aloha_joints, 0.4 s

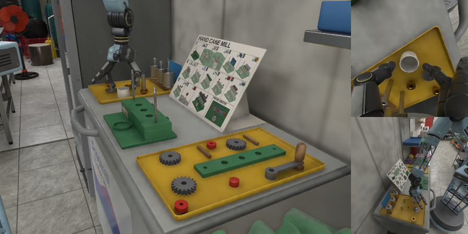R joints 34 44 14 113 -19 26 -104, 608 -214 924, -1 4 -100, -14 99 4, 68, tips 0 -47 176, 30 123 159, 0 44 178, -30 123 158. Torso joints 630. Base. Camera -492 -784 1286, 88 26 -39, 29 -96 0
[0.589, 0.768, 0.252, 1.980, -0.330, 0.459, -1.813, 0.45, 0.000, -0.047, 0.176, 0.030, 0.123, 0.159, 0.000, 0.044, 0.178, -0.030, 0.123, 0.158, 0.630, 0.000, 0.000, 0.000]

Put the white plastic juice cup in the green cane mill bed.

[0.578, 0.793, 0.238, 1.980, -0.341, 0.431, -1.804, 0.45, 0.000, -0.047, 0.176, 0.030, 0.126, 0.156, 0.000, 0.044, 0.178, -0.030, 0.126, 0.156, 0.630, 0.000, 0.000, 0.000]
